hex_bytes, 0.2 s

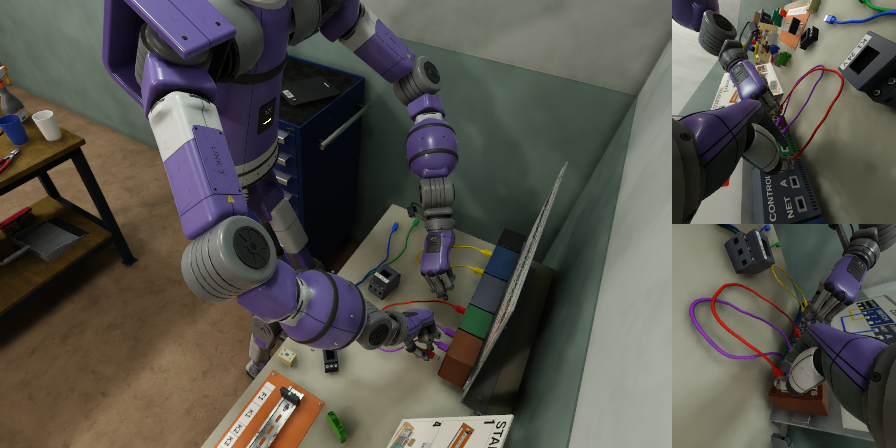R 208 795 436, 50 82 -28, 52 -3 85, 1, tips 15 36 124, 16 59 125, 7 45 63, -10 43 56. L 268 768 571, 48 82 -32, 52 3 86, 7, tips 15 -31 124, 15 -63 125, 7 -43 74, -10 -40 66. Base. Camera 1526, 2 70 71, 100 -2 0

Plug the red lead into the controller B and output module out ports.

800800800800800800FE88008008008008008008008008008008008008D690D69377B7FF748EDA800800800800800800800800800800800800800800800
